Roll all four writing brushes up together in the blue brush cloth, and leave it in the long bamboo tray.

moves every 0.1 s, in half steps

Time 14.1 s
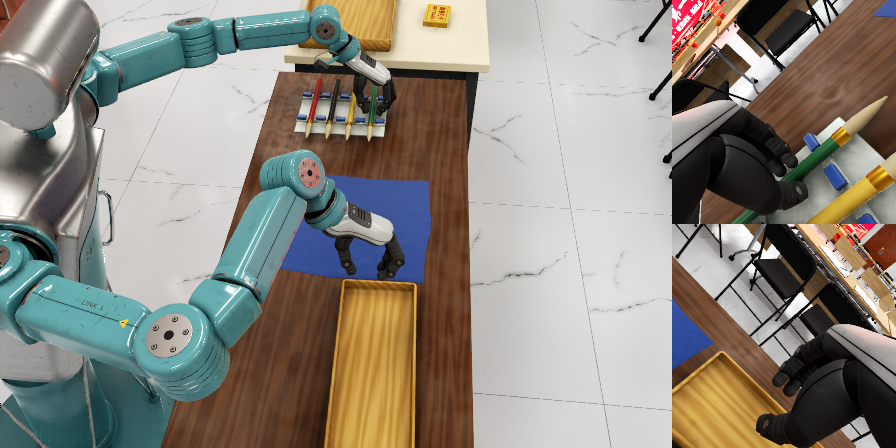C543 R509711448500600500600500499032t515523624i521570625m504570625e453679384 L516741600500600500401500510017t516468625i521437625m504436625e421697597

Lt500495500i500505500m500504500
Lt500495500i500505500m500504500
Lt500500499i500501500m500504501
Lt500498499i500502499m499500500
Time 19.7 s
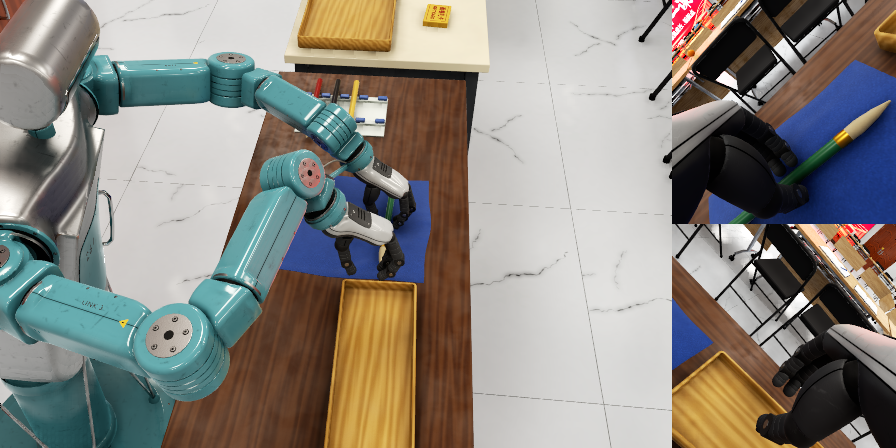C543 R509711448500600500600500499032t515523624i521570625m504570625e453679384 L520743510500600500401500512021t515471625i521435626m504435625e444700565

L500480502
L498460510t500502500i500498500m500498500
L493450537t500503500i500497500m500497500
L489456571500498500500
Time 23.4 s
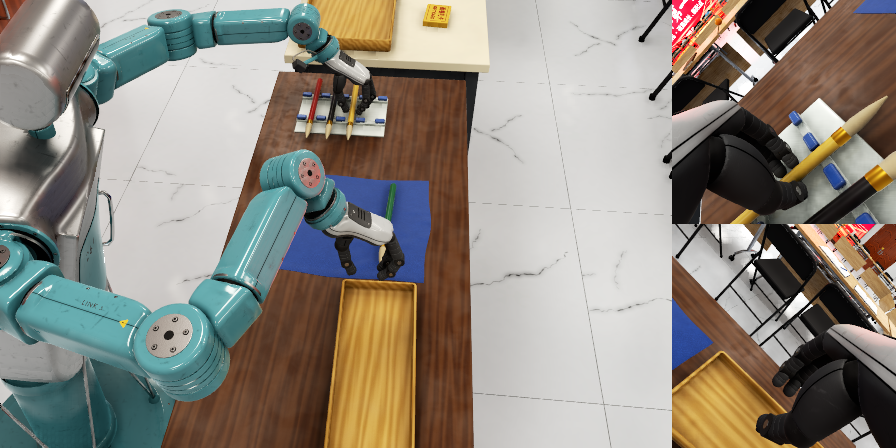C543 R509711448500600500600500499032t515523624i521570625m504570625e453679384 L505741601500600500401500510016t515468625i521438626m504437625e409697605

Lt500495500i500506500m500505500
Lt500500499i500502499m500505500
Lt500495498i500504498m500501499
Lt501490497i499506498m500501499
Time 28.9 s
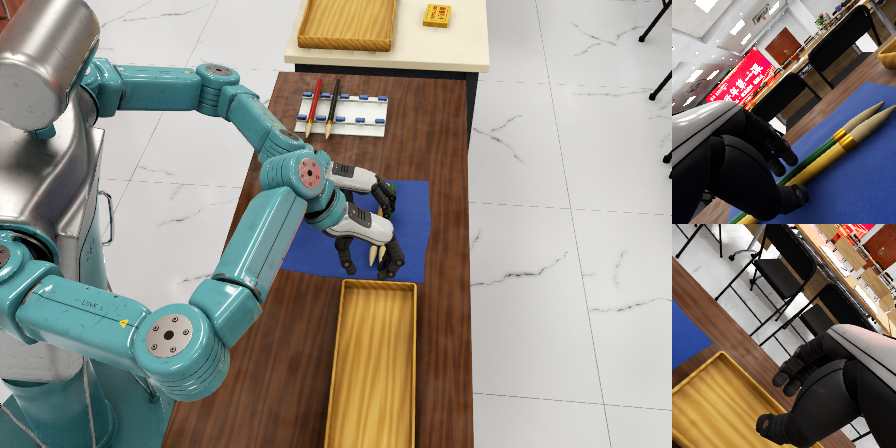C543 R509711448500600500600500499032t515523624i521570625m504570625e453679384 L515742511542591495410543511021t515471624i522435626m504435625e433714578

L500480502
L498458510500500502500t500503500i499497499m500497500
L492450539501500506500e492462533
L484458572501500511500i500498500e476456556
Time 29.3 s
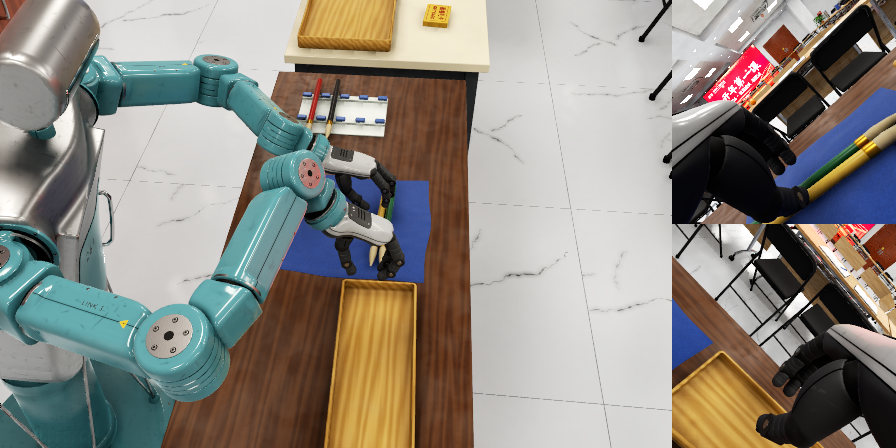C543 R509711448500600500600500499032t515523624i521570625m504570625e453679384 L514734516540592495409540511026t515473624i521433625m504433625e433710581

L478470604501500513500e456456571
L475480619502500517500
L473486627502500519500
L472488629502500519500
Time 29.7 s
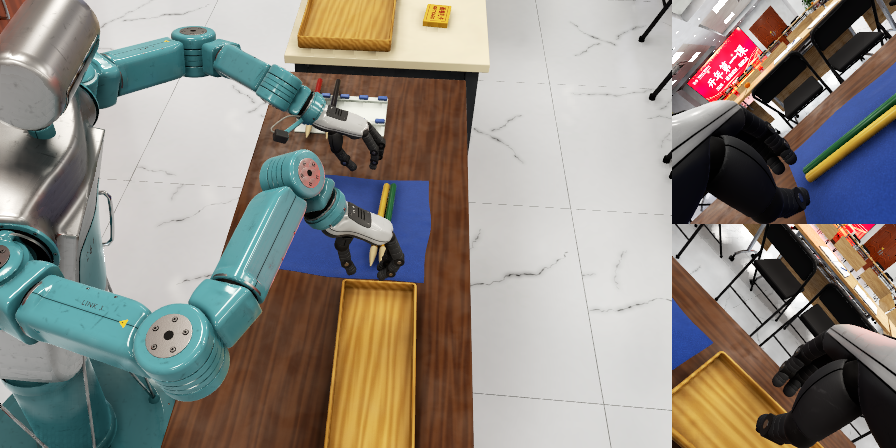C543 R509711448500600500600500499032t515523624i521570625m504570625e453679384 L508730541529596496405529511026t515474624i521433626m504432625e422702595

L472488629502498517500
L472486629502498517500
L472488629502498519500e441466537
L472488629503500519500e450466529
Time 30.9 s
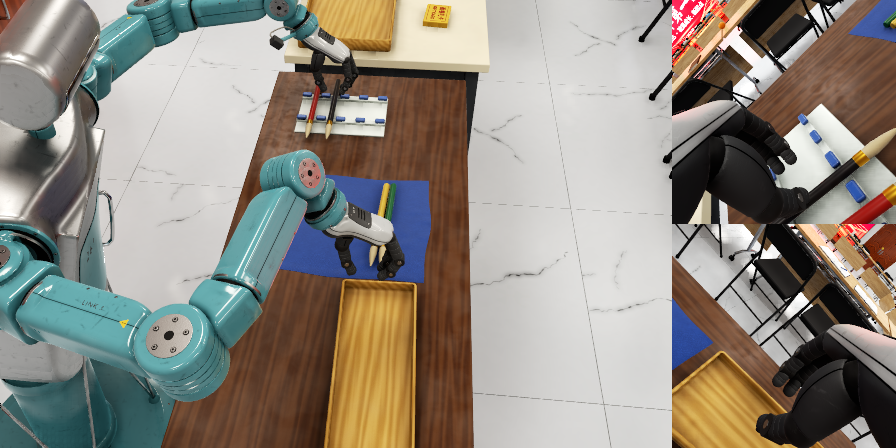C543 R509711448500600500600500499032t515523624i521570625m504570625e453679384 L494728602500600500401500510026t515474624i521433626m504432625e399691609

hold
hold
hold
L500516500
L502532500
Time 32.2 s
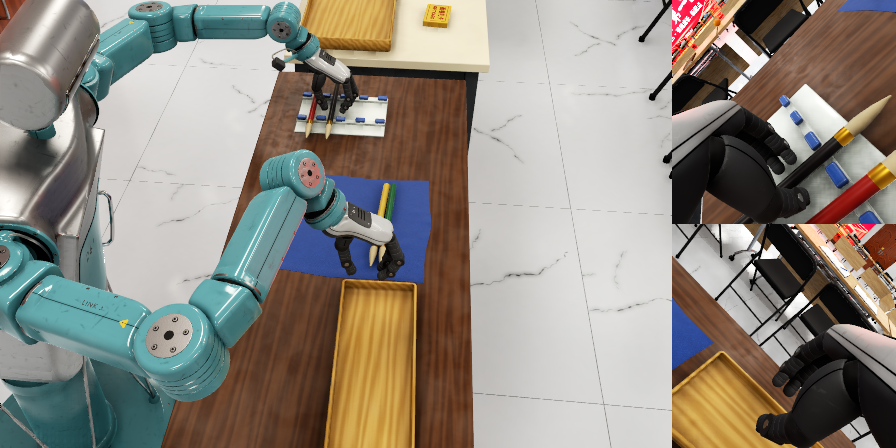C543 R509711448500600500600500499032t515523624i521570625m504570625e453679384 L494741603500600500401500511026t515474624i521433626m504432625e399695609

Lt500496500i500506500m500505500
hold
Lt500496500i500506499m500505500
Li500506499m500505500
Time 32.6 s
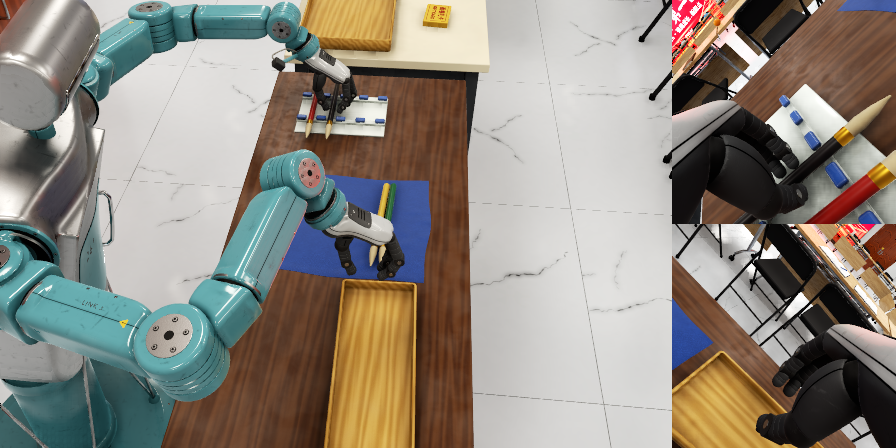C543 R509711448500600500600500499032t515523624i521570625m504570625e453679384 L494741603500600500401500511017t515470624i521439625m504437625e398695609

Lt500497500i500505500m500505500
Lt500497500m500505500
Lt500501500i500499500m500505500
Lm500505500
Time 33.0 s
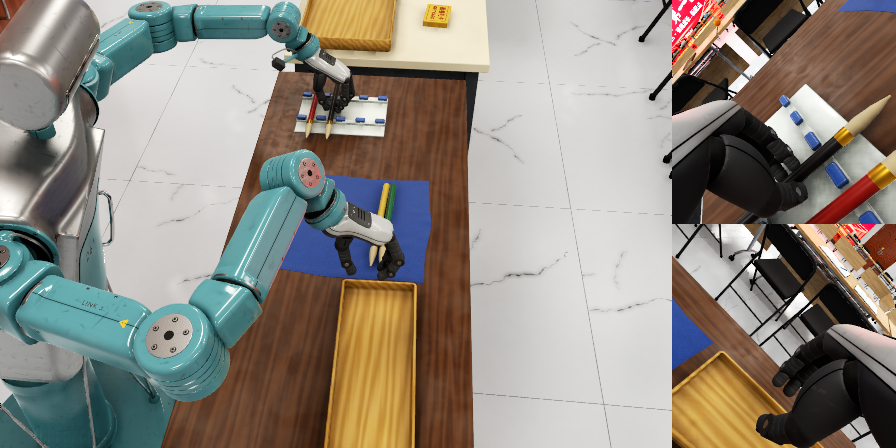C543 R509711448500600500600500499032t515523624i521570625m504570625e453679384 L494741603500600500401500511012t515469624i521442625m504443626e398695609

Lt500497499i499503499m501500499
Lt501490498i499507499m501500499
Lt501486496i499509497m501501498
Lt501488497m500503499
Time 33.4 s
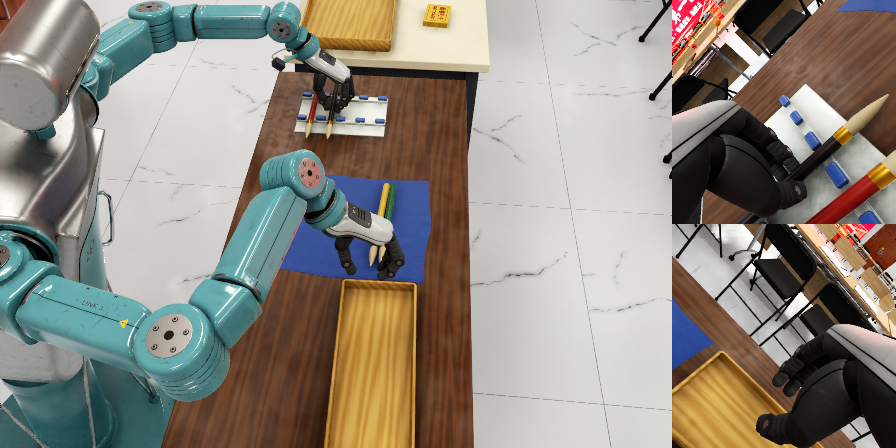C543 R509711448500600500600500499032t515523624i521570625m504570625e453679384 L494741603500600500401500511009t515467624i521444625m505443625e398695609

Li500508497
hold
hold
hold
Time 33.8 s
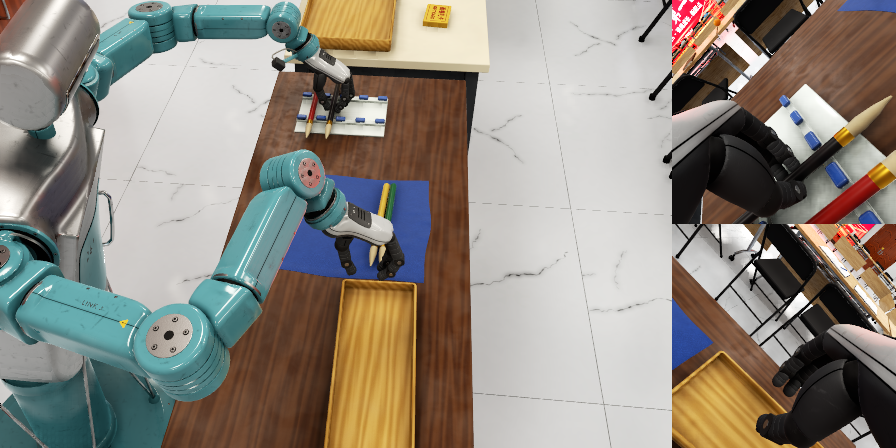C543 R509711448500600500600500499032t515523624i521570625m504570625e453679384 L494741603500600500401500511009t515467624i521444625m504443625e398695609

L500480498
L502458492498502500500
L507448465499502496500
L512454433498500491500e506486499
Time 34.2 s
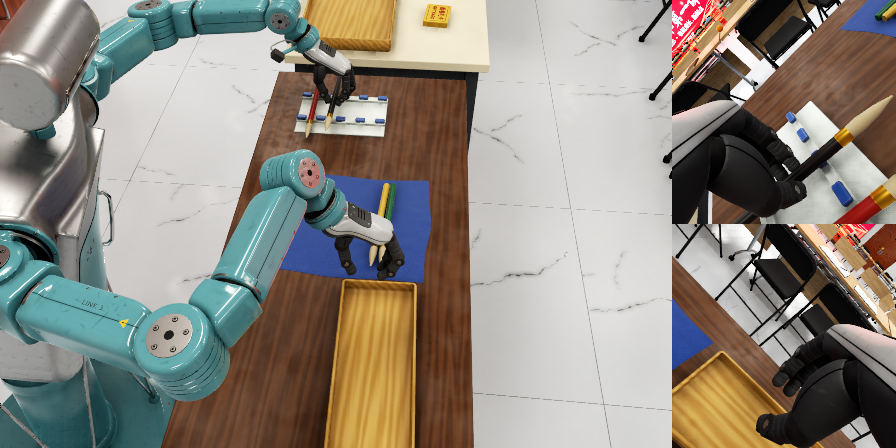C543 R509711448500600500600500499032t515523624i521570625m504570625e453679384 L495735600501600500401501512009t515467624i521444625m504443625e399693609

L516472401499500487500
L521488382498500483500
L522500369498500481500
L522500368497500481500
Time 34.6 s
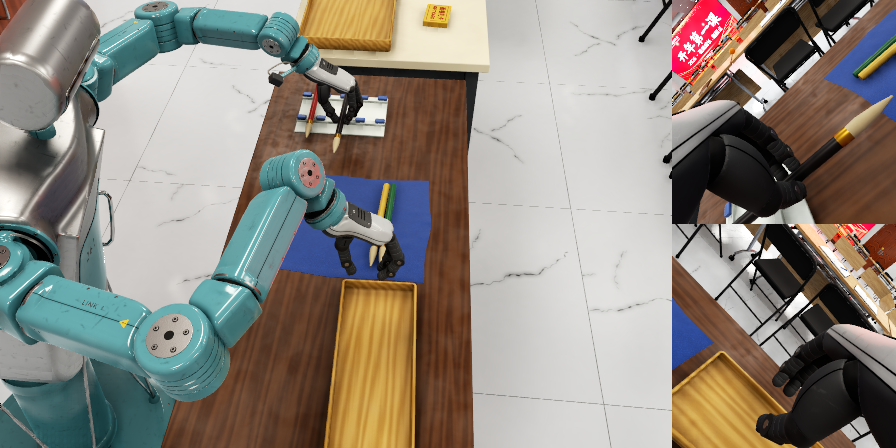C543 R509711448500600500600500499032t515523624i521570625m504570625e453679384 L500731574514599499402514512009t515467624i521444625m504443625e403694608

L522498368496500483500
L524498368496500483500e557520469
L524500368496500483500e563522460
L522498368497500481500e567526453
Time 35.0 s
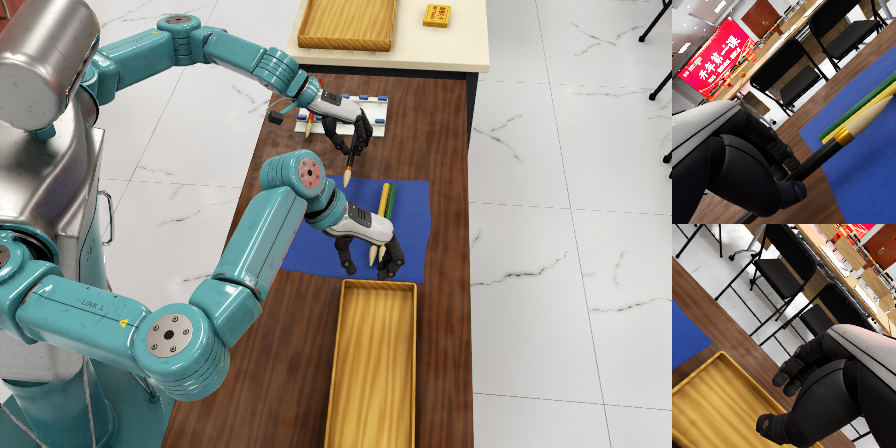C543 R509711448500600500600500499032t515523624i521570625m504570625e453679384 L505731546526596497404526511009t515467624i521444625m504443625e414698602

L522500369498500481500
L523500372498500481500
L522502376498502483500
L520504387498500485500e558528426
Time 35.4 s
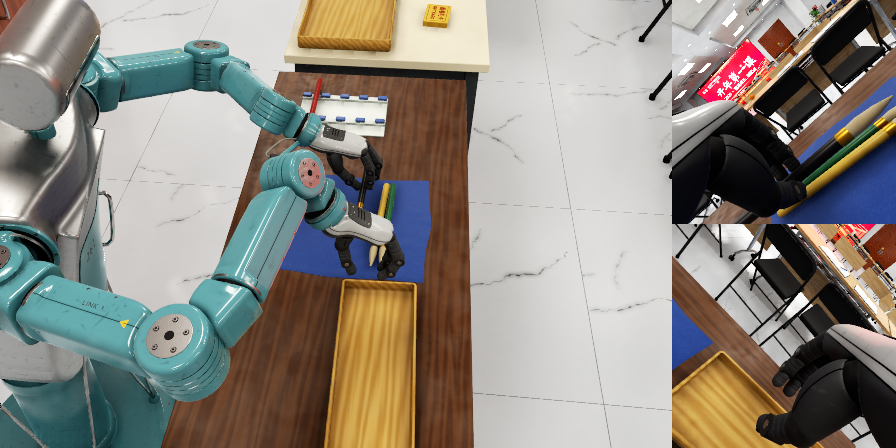C543 R509711448500600500600500499032t515523624i521570625m504570625e453679384 L509731523537593496408537511009t515467624i521444625m504443625e428706588

L513514421499500489500
L507524456499500494500
L502520484
L501508496
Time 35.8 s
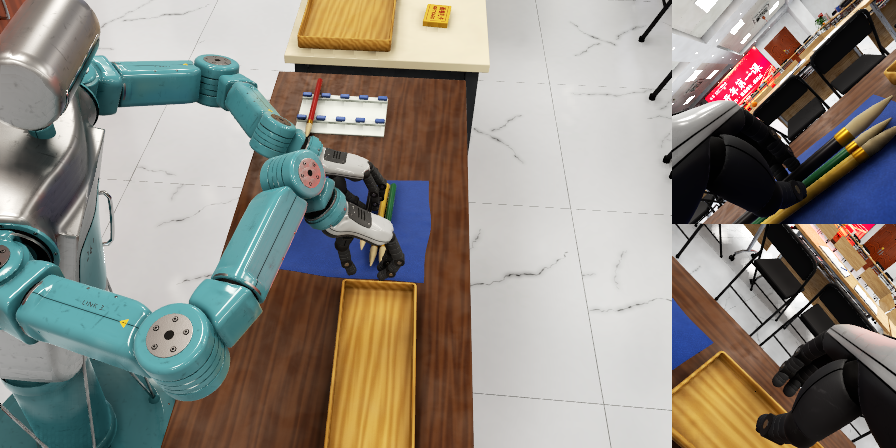C543 R509711449500600500600500499032t515523624i521570625m504570625e453679384 L512734511542591495410542511009t515467624i521444625m504443625e433710580

Lt503489497m500504498
L500500500
hold
L500506500
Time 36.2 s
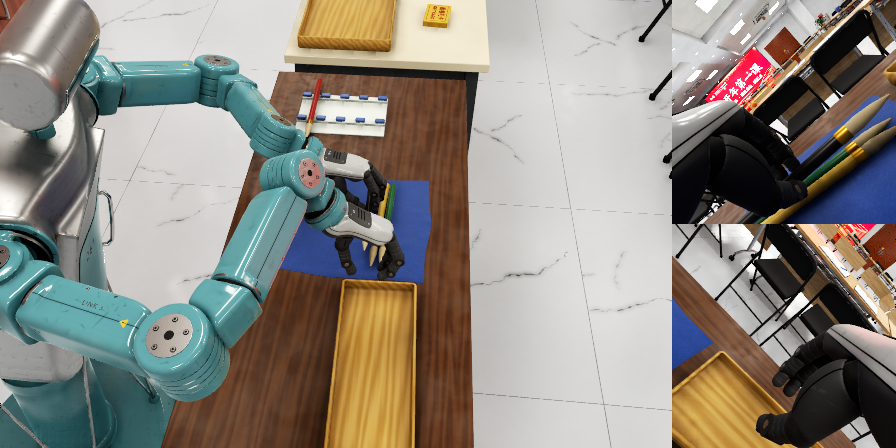C543 R509711448500600500600500499032t515523624i521570625m504570625e453679384 L512734511542591495410542511009t516467624i521444625m504443625e433710580

L500516500
L500526500
L500528500
L500524500
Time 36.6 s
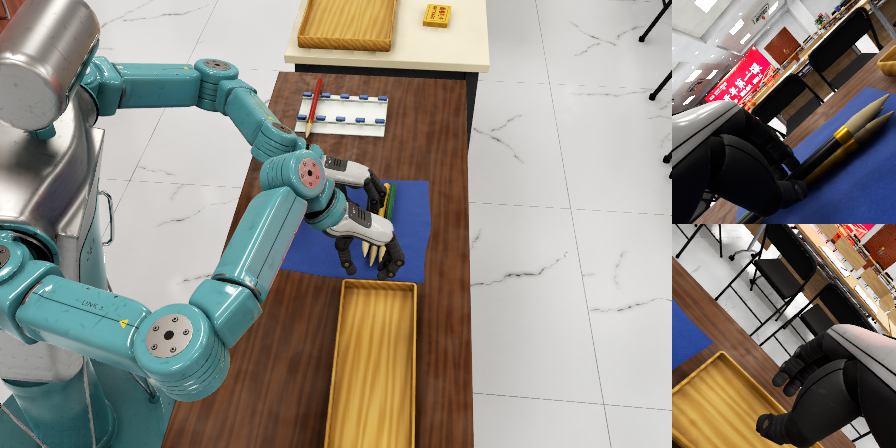C543 R509711448500600500600500499032t515523624i521570625m504570625e453679384 L512739511542591495410542511009t516467624i521444625m504443625e433712580

L500520500
L500516500
hold
Lt500494499i500504499m500501500
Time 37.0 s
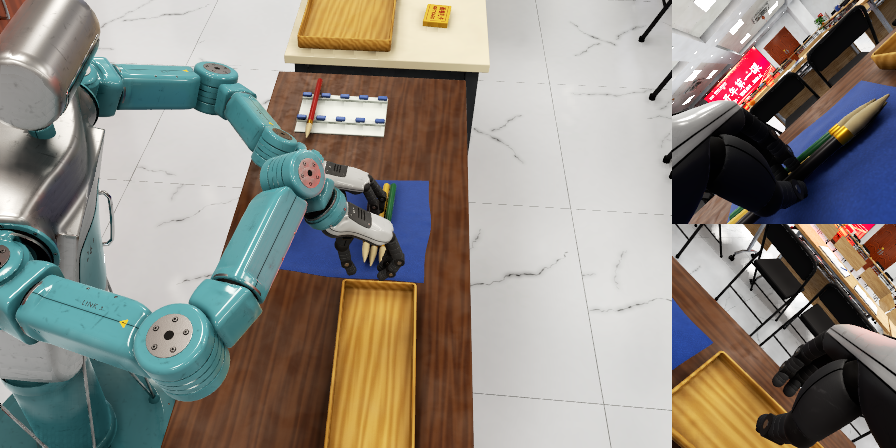C543 R509711448500600500600500499032t515523624i521570625m504570625e453679384 L512742511542591495410542511009t516467624i521444625m504443625e432714579

Lt499500500i500501500m500501500
Lt500501500i500499500m500499500
Lt500501500i500498500m500498500
Lt501502500i500497500m500497500
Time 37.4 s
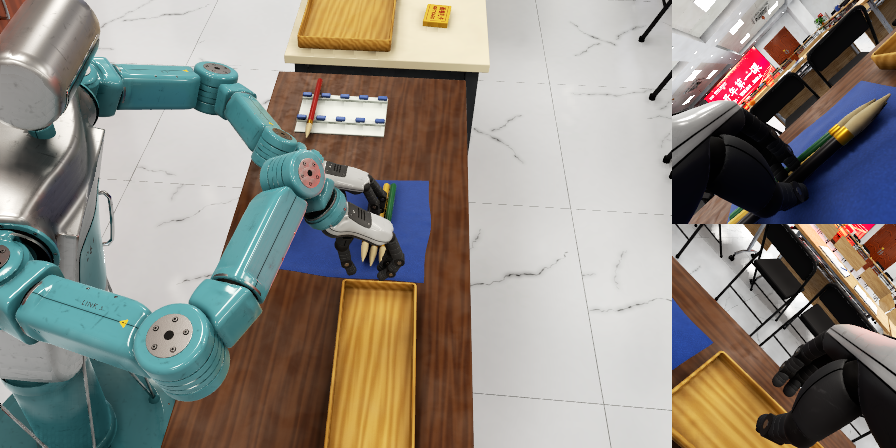C543 R509711448500600500600500499032t515523624i521570625m504570625e453679384 L512742511542591495410542511013t515469624i522442626m504442625e432714579

Lt501502500i500497500m500497500
Lt500503500i500496500m500496500
Lt500501500i500495500m500495500
Lt499500500
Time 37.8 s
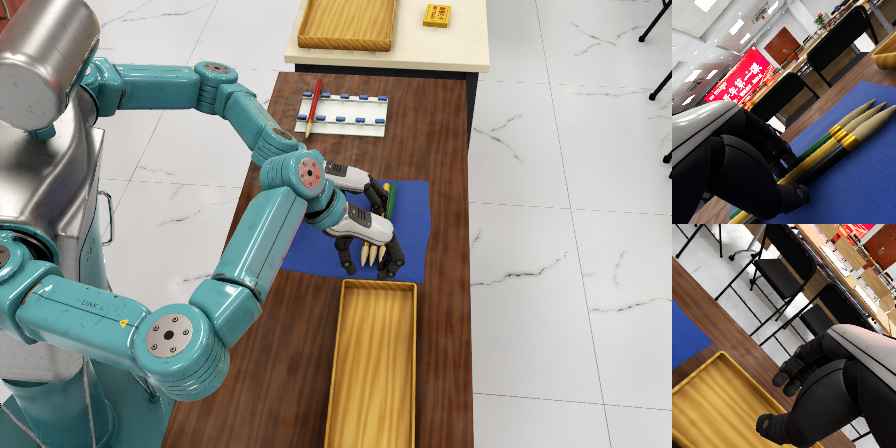C543 R509711448500600500600500499032t515523624i521570625m504570625e453679384 L512742511542591495410542511020t516472624i522437626m504437625e432714579

hold
hold
hold
L500482502
L498464508t500502500i499498500m500498500e504476509
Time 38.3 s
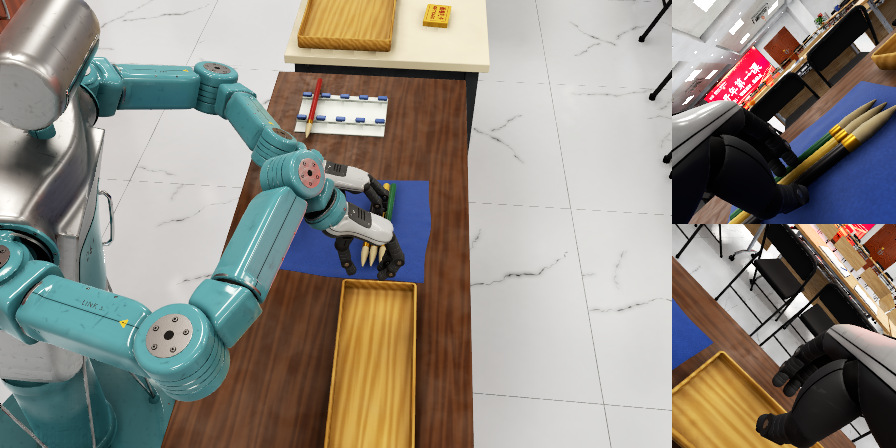C543 R509711448500600500600500499032t515523624i521570625m504570625e453679384 L512741511542591495410542511021t515471625i522435626m504435625e432713580

L491452529500500502500t500503500i499497500m500497500e495464528
L482456555500500508500
L476468589501500513500
L469480608502500515500
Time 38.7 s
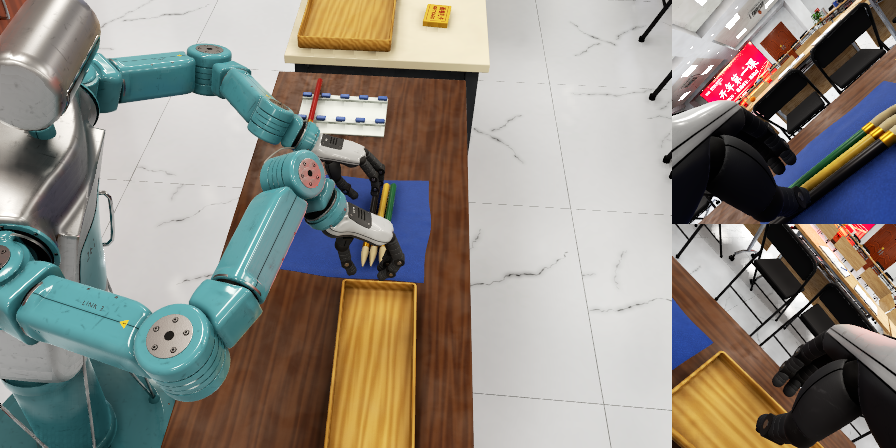C543 R509711448500600500600500499032t515523624i521570625m504570625e453679384 L508732522537593495408538511026t515474624i521433626m504432625e428706588

L465488615502498515500
L465488615502498515500e428460565
L467490617502500517500
L467488617502500517500
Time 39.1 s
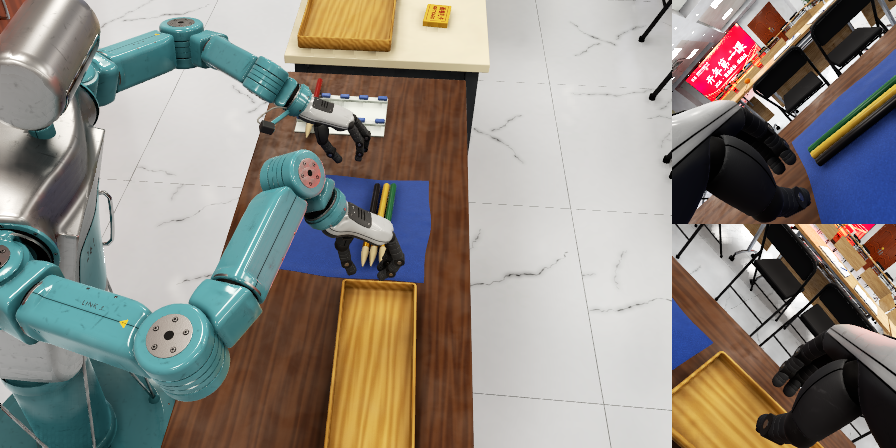C543 R509711448500600500600500499032t515523624i521570625m504570625e453679384 L501730546527596497404527511027t515474624i521432626m504432625e413699602

L467490617502500517500
L467488617502498517500
L467490617502498517500
L467490617502500517500
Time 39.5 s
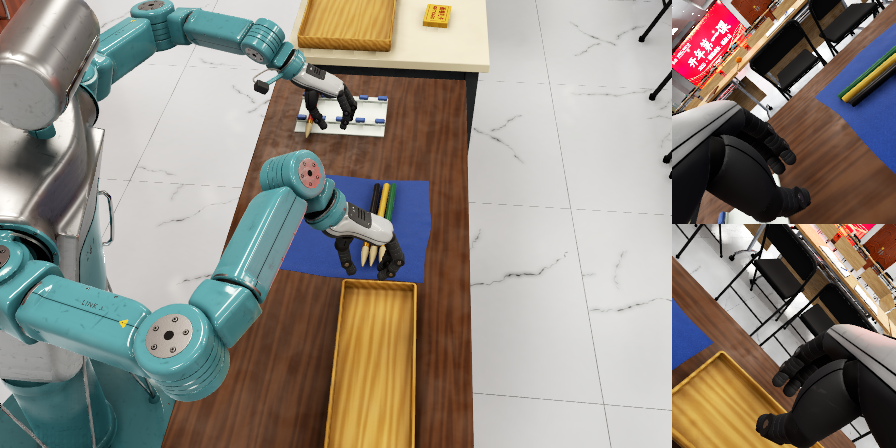C543 R509711448500600500600500499032t515523624i521570625m504570625e453679384 L493728571516599498402516510027t515474624i521432626m504432625e399693609

L465490617502500517500
L465490615502500515500
L469492608502498515500
L472498596502498515500
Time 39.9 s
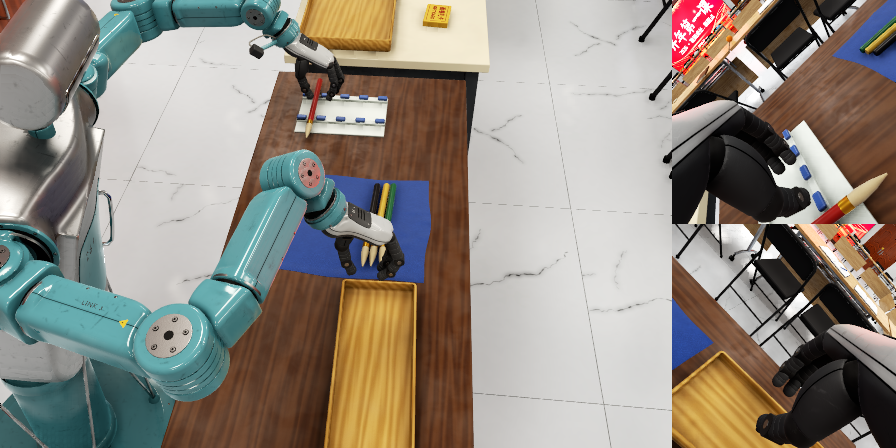C543 R509711448500600500600500499032t515523624i521570625m504570625e453679384 L486726594505600499401505510027t515474624i521432626m504432625e390690612

L481510567501500511500
L489520536
L495518513
hold
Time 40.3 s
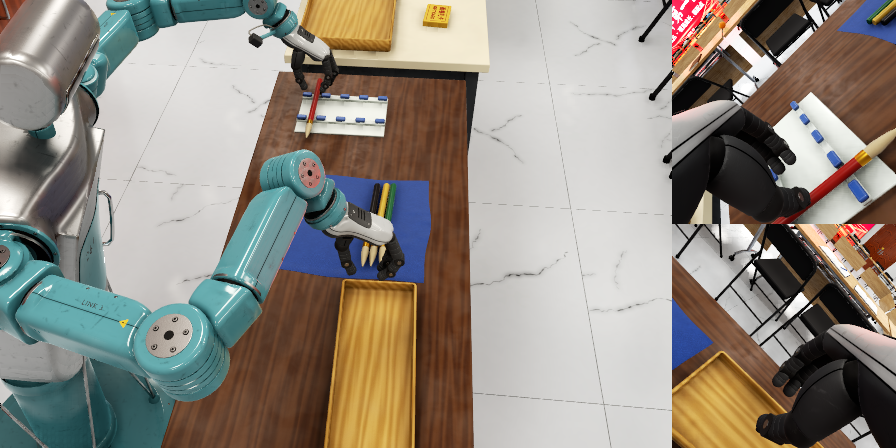C543 R509711448500600500600500499032t515523624i521570625m504570625e453679384 L483728604500600500401500510027t515474624i521432626m504432625e388690612

hold
L502500500
hold
hold
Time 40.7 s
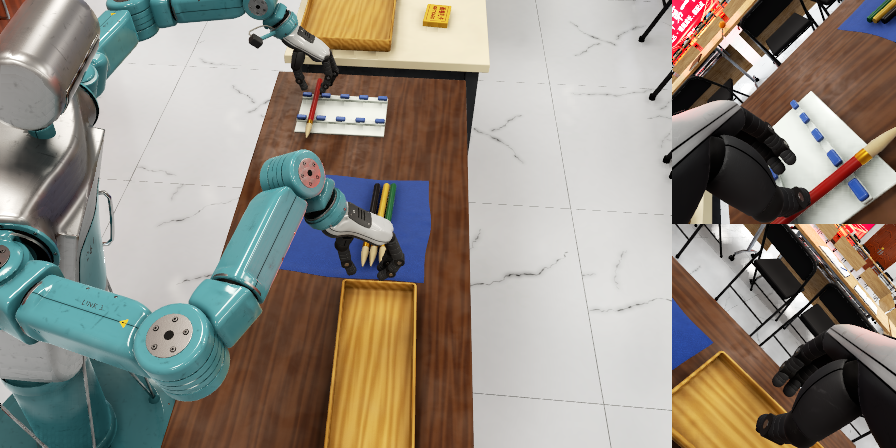C543 R509711448500600500600500499032t515523624i521570625m504570625e453679384 L483729604500600500401500510027t515474624i521432626m504432625e388690612

L500514500
L499532498
L499546498
L500548498
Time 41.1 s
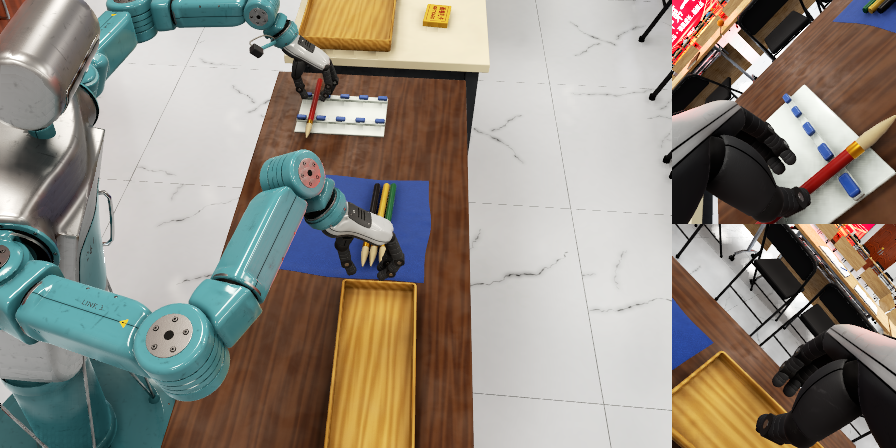C543 R509711448500600500600500499032t515523624i521570625m504570625e453679384 L483734604500600500401500510027t515474624i521432626m504432625e388691612

L500544498
L499536498
L498522500
hold
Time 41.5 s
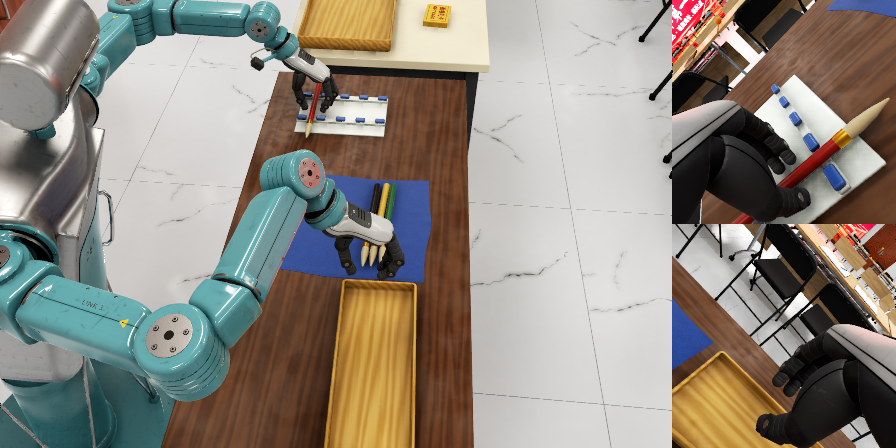C543 R509711448500600500600500499032t515523624i521570625m504570625e453679384 L483741604500600500401500510027t515474624i521432626m504432625e387692612

hold
Lt500496500i500504500m500503500
Lt500494500i500506500m500505500
Lt500494500i500506500m500505500
Lt500495500i500506500m500505500
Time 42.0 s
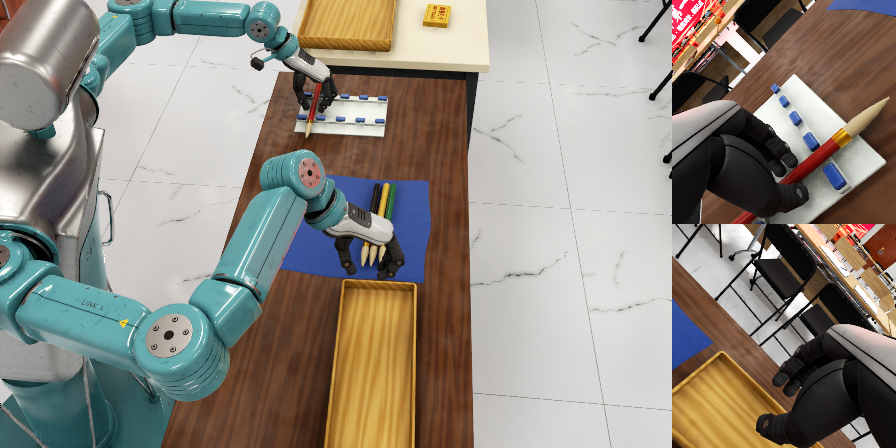C543 R509711448500600500600500499032t515523624i521570625m504570625e453679384 L483741604500600500401500510019t515470625i521437626m504436625e387692612

Lt500495500i500506500m500505500
Lt500495500i500506500m500505500
Lt500500499i500502500m500505500
Lt500498499i500503499m500501499
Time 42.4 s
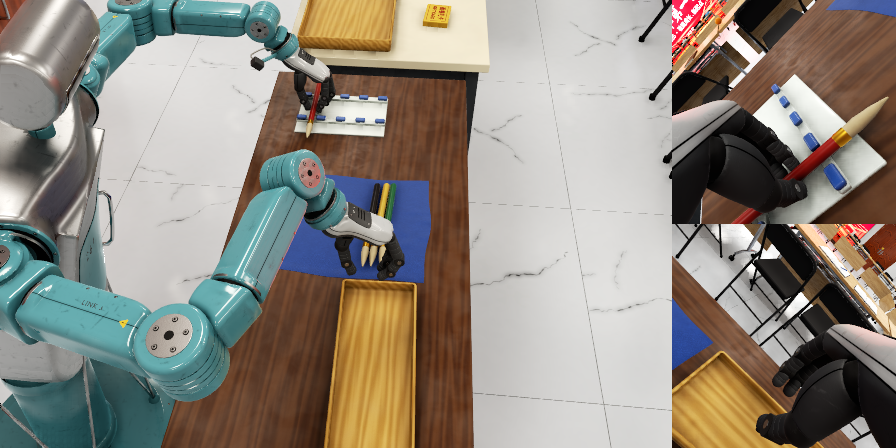C543 R509711448500600500600500499032t515523624i521570625m504570625e453679384 L483741604500600500401500510011t515467625i521441626m504441626e387692612

Lt501493498i500506498m500501499
Lt501487497i500508498m500502499
Lt501485496i500509497m500503499
Lm500504498
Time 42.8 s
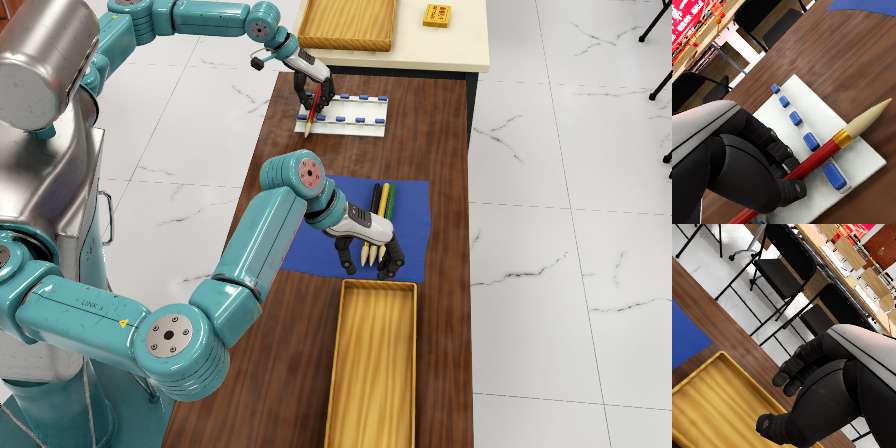C543 R509711448500600500600500499032t515523624i521570625m504570625e453679384 L483741604500600500401500510009t515466624i521442626m504441626e387692612

Li499510496
hold
hold
L500482498
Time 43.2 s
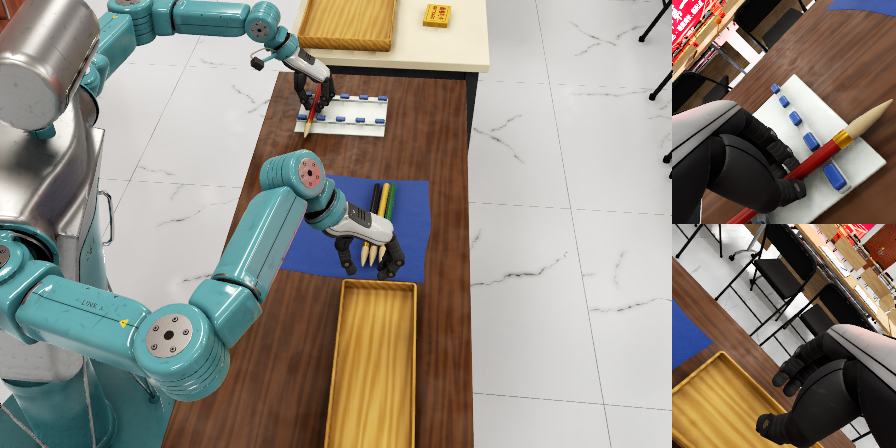C543 R509711448500600500600500499032t515523624i521570625m504570625e453679384 L483741604500600500401500510009t515466625i521443626m504441625e387692612

L501462494
L506450475499500498500e502486500
L512452450499500494500
L522468421499500489500
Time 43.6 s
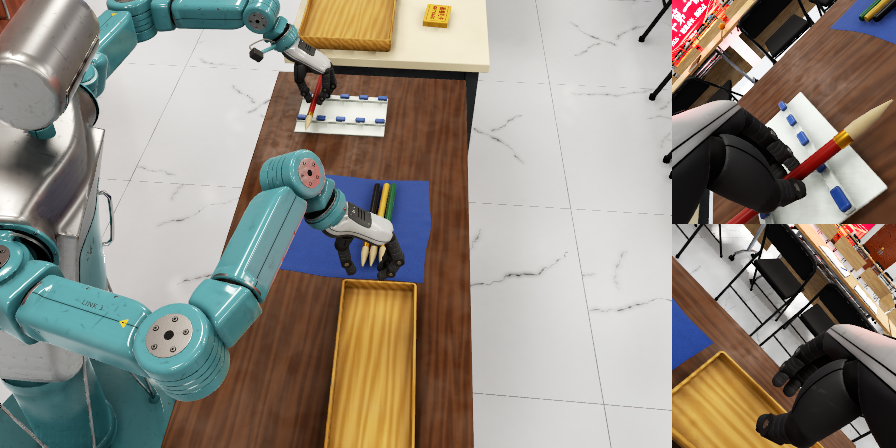C543 R509711448500600500600500499032t515523624i521570625m504570625e453679384 L484733598502600500401502510009t515466625i521443626m504441625e388690612

L528488396498500485500
L531500384498502483500
L529500382498502483500
L529498382498500485500
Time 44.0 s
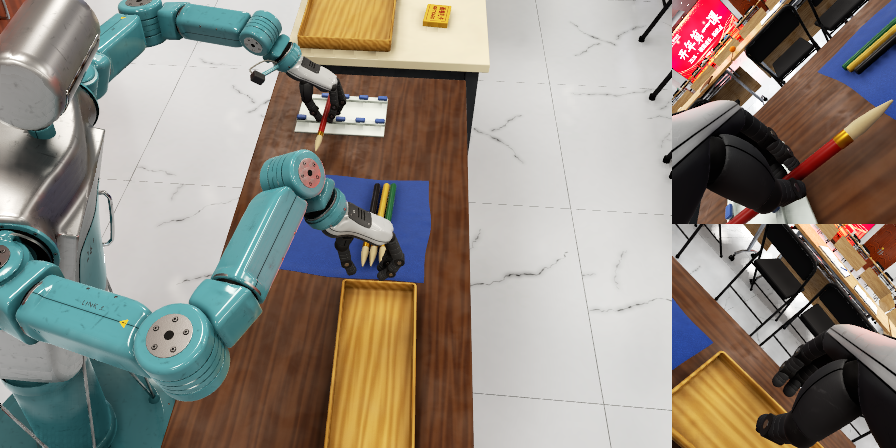C543 R509711448500600500600500499032t515523624i521570625m504570625e453679384 L490731579512599499401512511009t515466625i521443626m504441625e395693611

L531498382498500485500e561518478
L531500382498500483500e567520471
L529500382498502483500e571526464
L529500382498502483500e575530457
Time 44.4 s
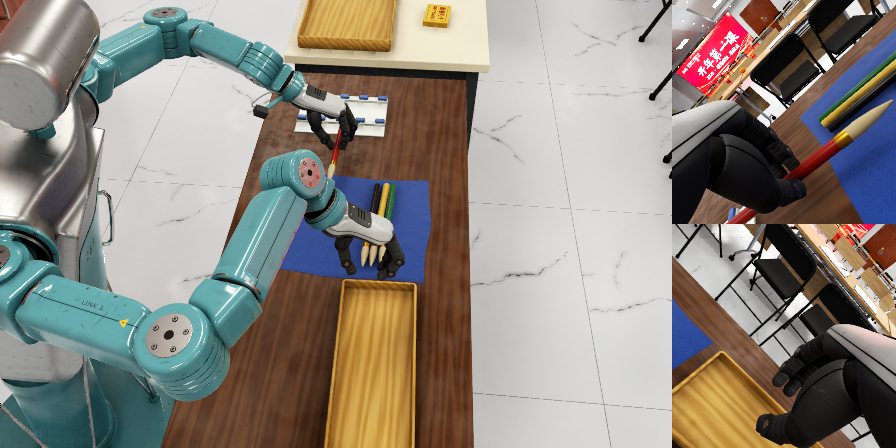C543 R509711448500600500600500499032t515523624i521570625m504570625e453679384 L496731554523597498403523511009t515466625i521443626m504441625e409697605

L531500382498500485500e576532449
L531500382498500485500e577532439
L531500384498500483500e573532431
L527502391498502483500e564532431
